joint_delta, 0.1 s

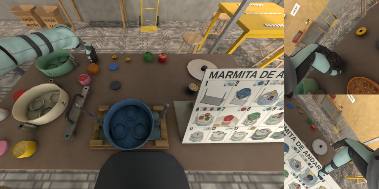R joints 71 140 -34 111 156 -78 23, 400 -410 337, -1 0 -100, 99 17 -1, 81, tips 13 -10 103, 18 89 104, 3 90 105. L joints 96 63 -86 67 93 -51 47, 732 314 36, 0 0 -100, -100 0 0, 48, tips 13 -9 104, 18 -70 105, 3 -69 105. Torso joints 128. Base. Head 0 43. Camera 221 0 435, 50 0 -86, 0 -100 0

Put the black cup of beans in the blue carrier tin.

R500500498502498502499500t500500500i500500500m500500500 L525512508504530462494485t501488499i500508499m500504499 T501
